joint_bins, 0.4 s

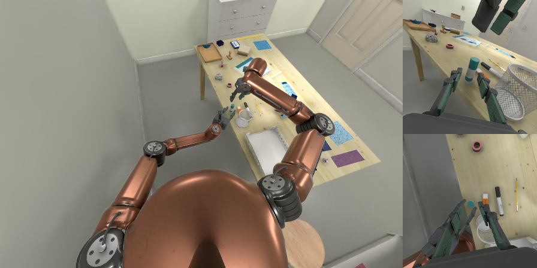R joints 49 72 -27 111 75 -95 43, 639 -407 910, 26 0 -97, 0 -100 0, 50. L joints 73 0 -92 60 -27 -30 108, 636 -387 782, 61 -73 -29, -77 -64 0, 46. Torso joints 298. Camera 140 -19 1577, 43 -13 -90, -29 -96 0

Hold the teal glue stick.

128 128 128 128 128 128 128 92 127 118 132 104 115 141 141 67 128
